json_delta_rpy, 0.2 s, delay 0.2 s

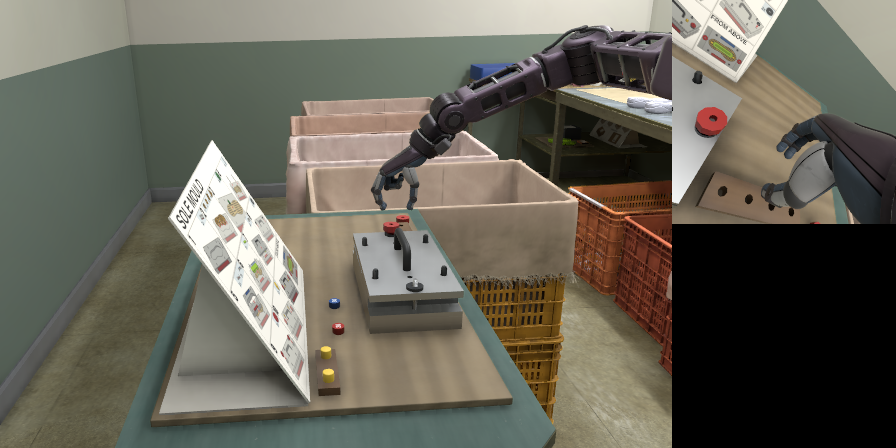R 528 -401 106, -1 1 -100, 100 4 -1, 39, tips 13 14 104, 20 65 105, 5 65 106, -8 34 55, -18 33 50. Base. Camera 367 758 483, 22 -91 -34, -97 -23 -2

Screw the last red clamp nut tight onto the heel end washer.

{"arm": {"position": {"x": 2.5, "y": -32.4, "z": -9.6}, "rotation": {"roll": -0.4, "pitch": -0.1, "yaw": -8.2}}}
